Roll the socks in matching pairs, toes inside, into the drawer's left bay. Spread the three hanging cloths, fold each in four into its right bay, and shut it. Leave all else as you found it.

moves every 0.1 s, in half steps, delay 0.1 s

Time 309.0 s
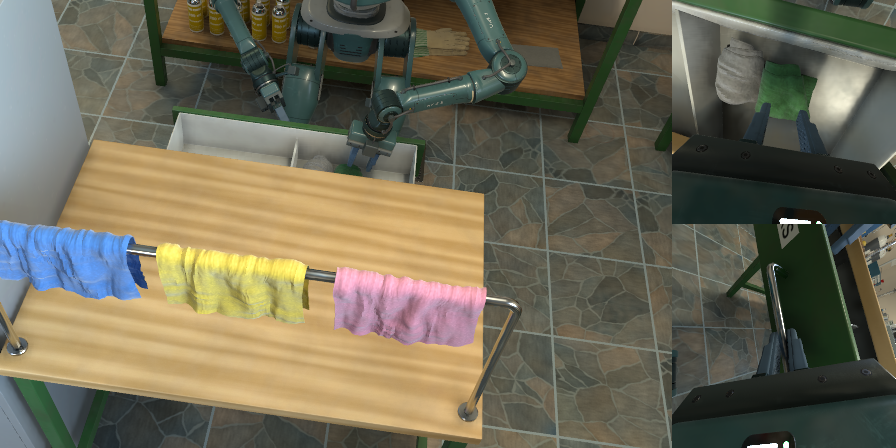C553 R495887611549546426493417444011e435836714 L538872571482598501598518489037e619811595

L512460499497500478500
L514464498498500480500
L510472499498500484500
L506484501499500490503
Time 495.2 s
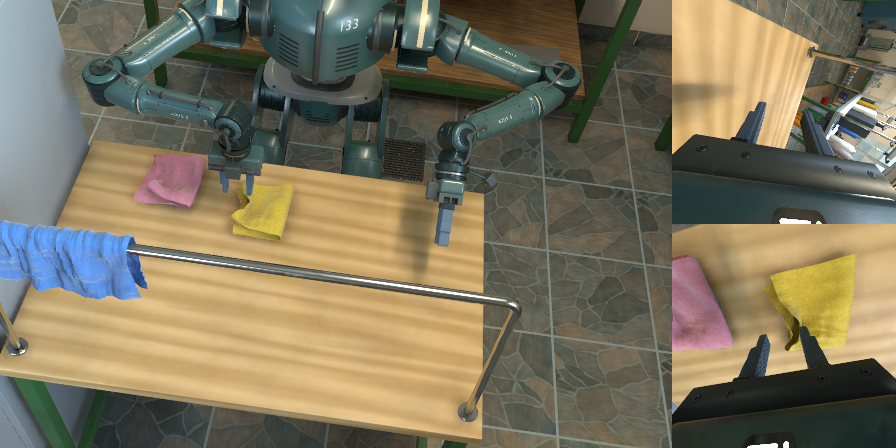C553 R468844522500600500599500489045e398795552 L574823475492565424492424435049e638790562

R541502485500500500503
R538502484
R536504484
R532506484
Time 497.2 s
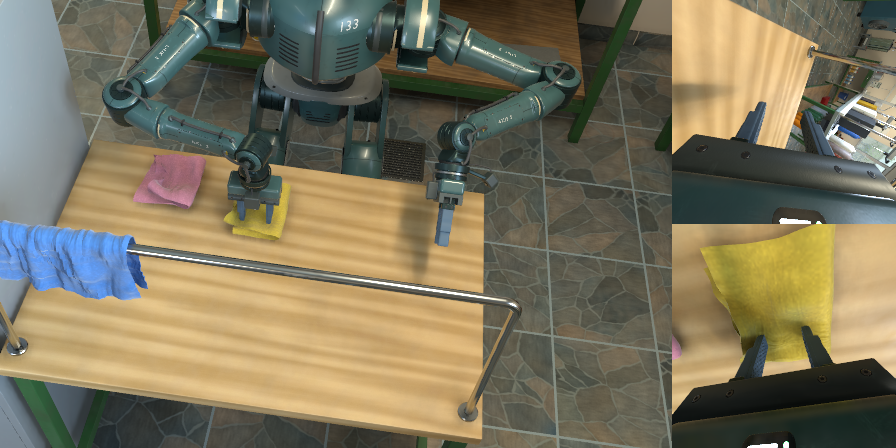C553 R477858514500600501599500489050e408801545 L574823475492565424492424435049e638790562

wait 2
R500502500
hold
R500504500
R500504500
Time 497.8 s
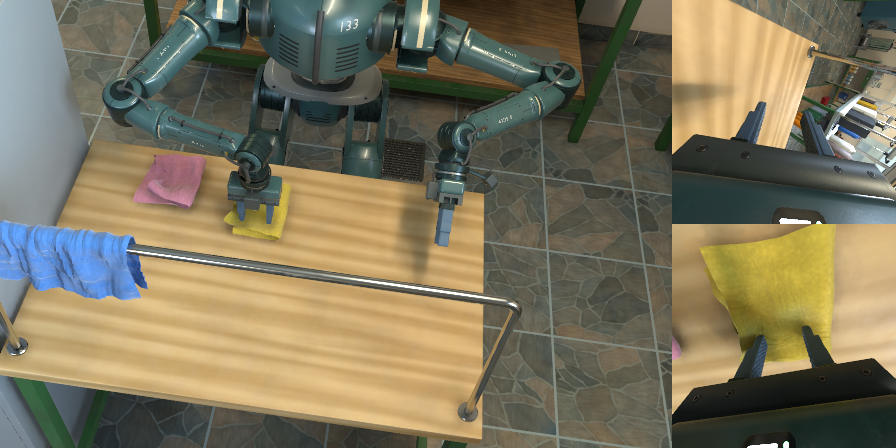C553 R477858514500600501599500489050e408801545 L574823475492565424492424435049e638790562

R500506500
hold
R500504500
R500504500
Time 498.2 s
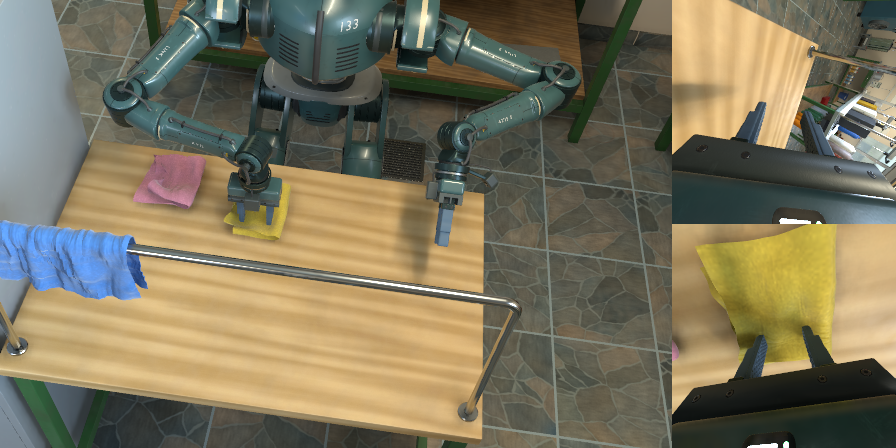C553 R477859514500600501599500489050e408802545 L574823475492565424492424435049e638790562

R498504502
R494504505
R489504511
R482504518
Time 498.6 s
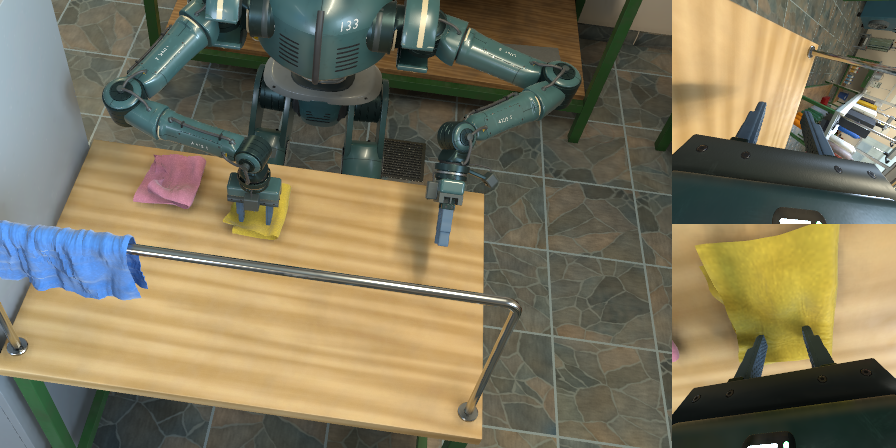C553 R476860515500600501599500489050e408802545 L574823475492565424492424435049e638790562

R476504523
R473504525
R473504527
R473504525
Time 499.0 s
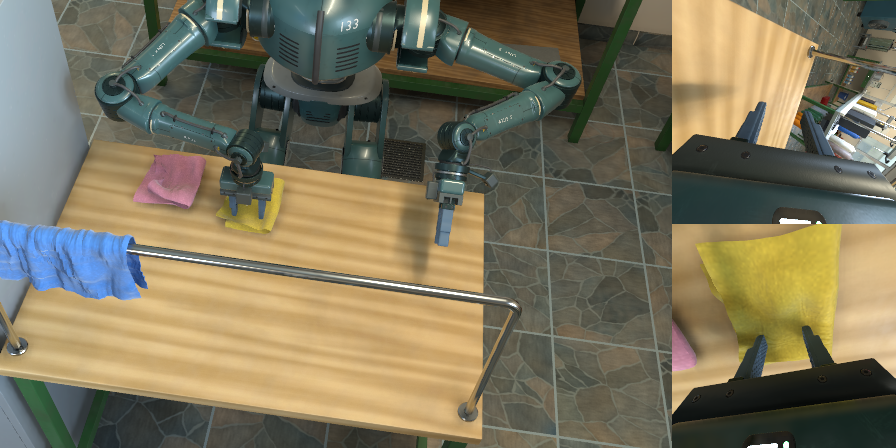C553 R472860519500600500599500489050e403802549 L574823475492565424492424436049e638790562

R475504525
R473504527
R473504527500500500500
R475504525
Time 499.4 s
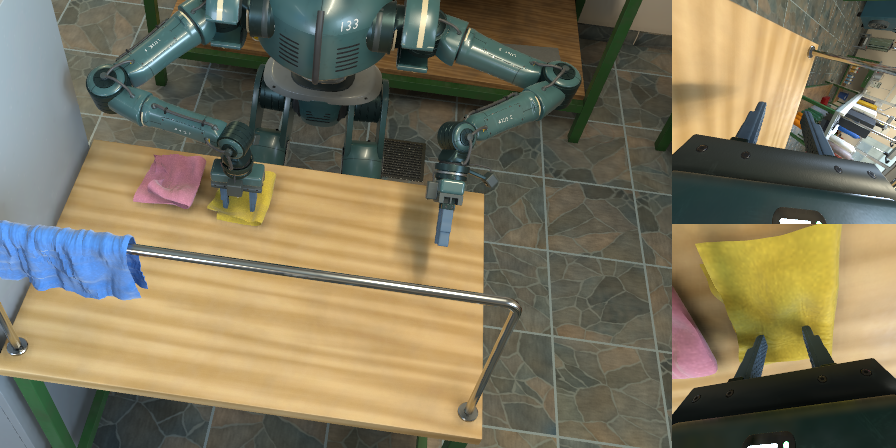C553 R466860525500600500599500489050e398802554 L574823475492565424492424435049e638790562

R478504521
R484504516
R491504509
R496504504
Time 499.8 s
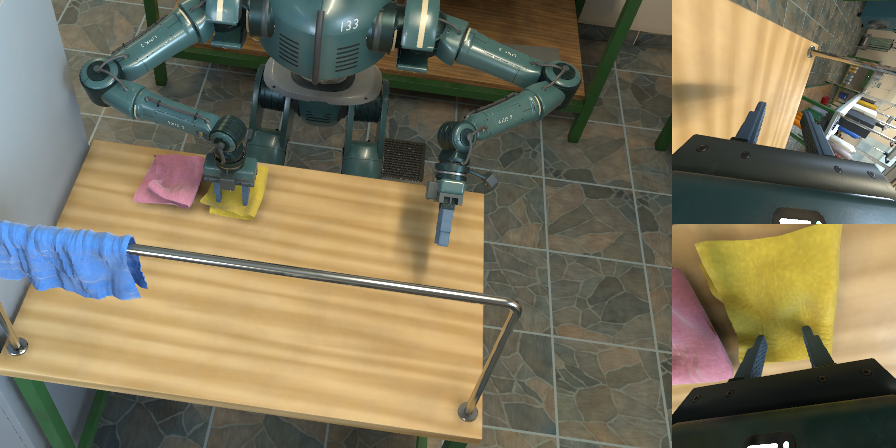C553 R462860528500600500599500489050e394801558 L574823475492565424492424436049e638790562

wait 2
R498490500500498500500 L498498498498500500500
R498474500500494500500 L493498495496500500500
R500450496500488500500 L487496491492500503500
R499434494500482500497 L483494490490498503500
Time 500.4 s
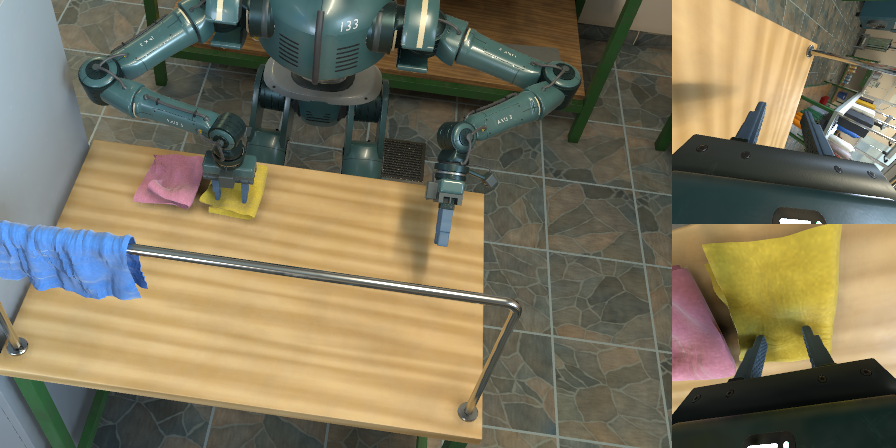C553 R462857528500600500600500491050e393800559 L573822474492564424492423437049e638790562

R499436488498478504500 L478494486488498501500
R496448484499474508500 L474492485486500502500
R495460474497472512500 L472492481486502502500
R496466466496472515500 L472492481486502502500
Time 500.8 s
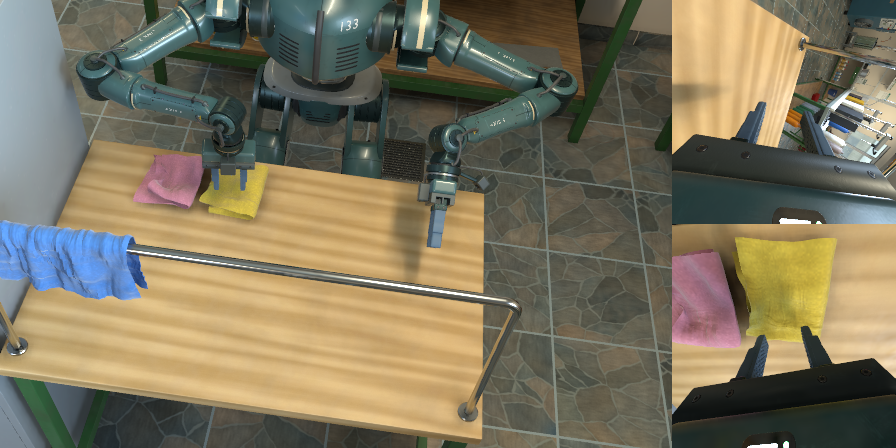C553 R462845526497600499600503506047e394794556 L569821472491557418494418443049e636793559

R496472460494472517500 L470492479486502502500
R495474454494470517500 L468492479484502504500
R494478448494470517503 L467492477484502504500
R496480442494472517500e527474473 L467492477486502502500
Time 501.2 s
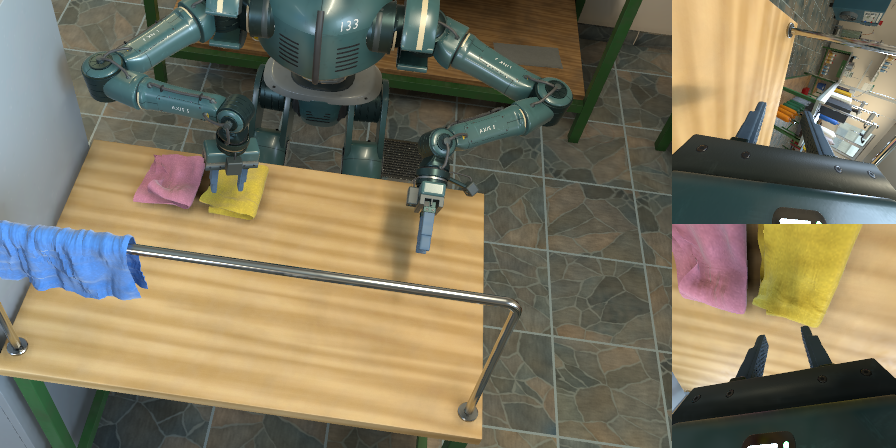C553 R461838518487599494595515527047e399790550 L563819467489548413494412452049e633796554

R495482440492472517500 L465492476486502502500
R494482442492472517500 L465492476486500502500
R494482442494470517500 L463492478486500502500
R494482442492470517500 L465492478486502502500
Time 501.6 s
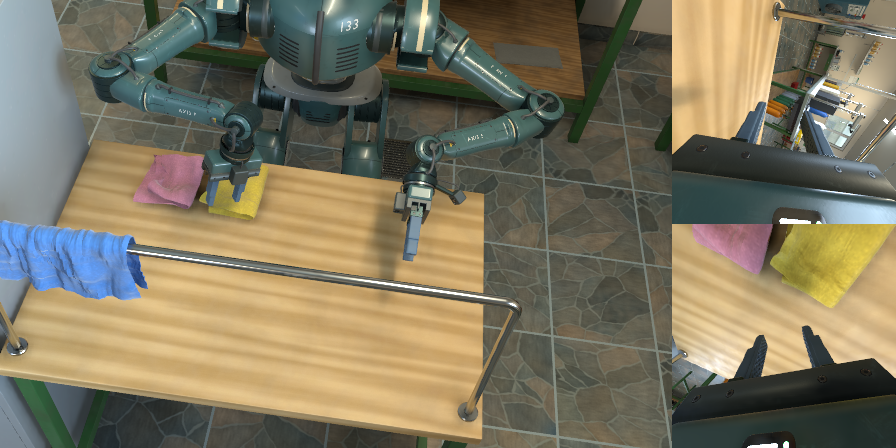C553 R460834506477596485585527545050e404785545 L555818462488539409495408461049e628800548

R494484446488474517500 L465492478484502504500
R492484449484478518500 L465490478484502504500
R493482451480480518500 L464490480486502504500
R491482453478482519500 L464490480486502502500e476512479
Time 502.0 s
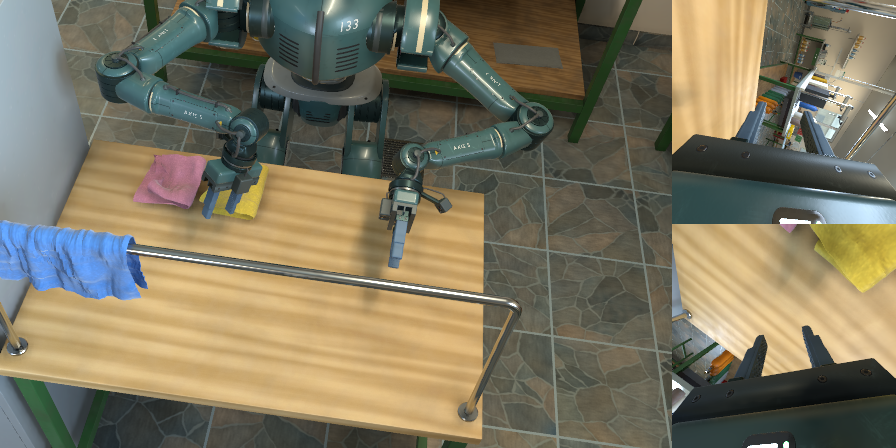C553 R458831494469591473571541557050e408782542 L548816458486529405497404471049e622804543

R493482453476484517500 L464490480484502502500
R491482453474484517500 L464488480484502502500
R491482455474484517500 L464492480486502504500
R491482455476484517500 L462490480486504504500
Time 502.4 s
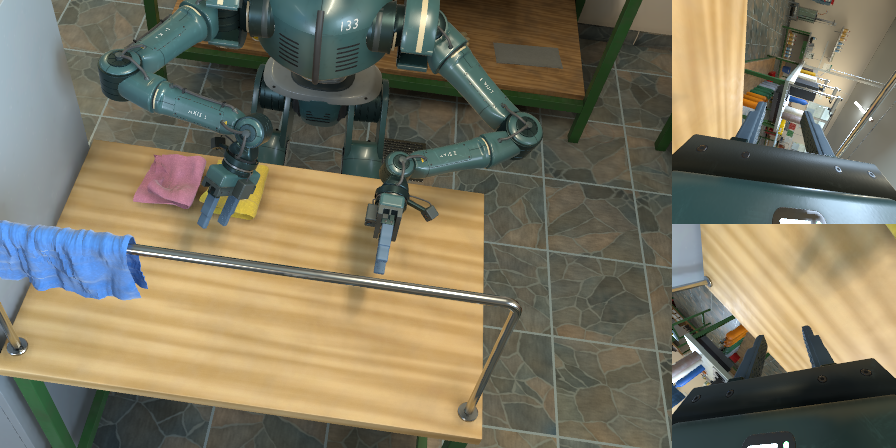C553 R456827484462580454557560557050e409780541 L540814453485518403497402482049e617808538

R491482455476484519500e502486500 L464490480486502504500
R491482455476484519500 L464490480486502502500
R493482454474484517500 L462490480484502502500
R493482454474484517500 L462490480484502504500
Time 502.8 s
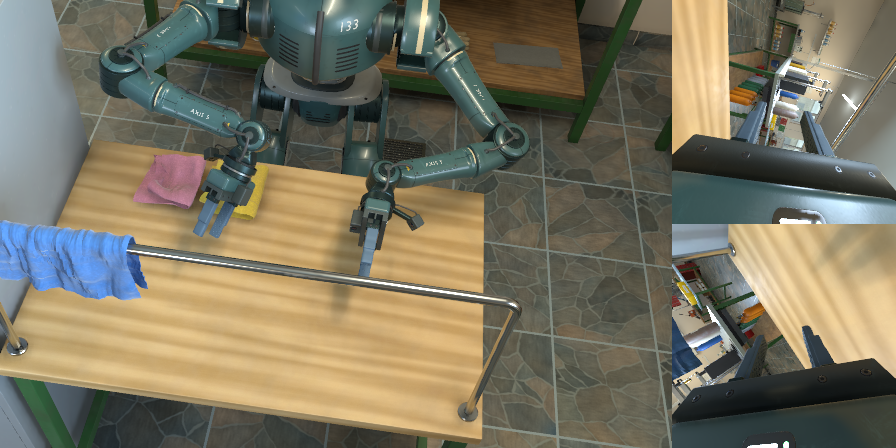C553 R455823475459565436541576551050e409778541 L533812449483508402499400492049e610812535

R491484455476484517500 L462492480486502504500
R491484455476484519500 L461492478486504504500
R493484454476484519500 L463492478486502502500e464508486
R493486454476484517500 L465492478484502504500e464506486
